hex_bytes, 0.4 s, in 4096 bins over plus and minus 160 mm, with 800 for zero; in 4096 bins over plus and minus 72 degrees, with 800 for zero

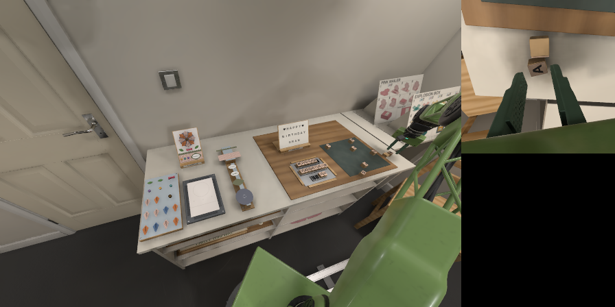R 960 655 637, 0 100 0, -58 0 82, 33. Base. Camera 687, 0 73 69, 100 0 0

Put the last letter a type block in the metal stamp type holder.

80A8059008008017F5AED800800800
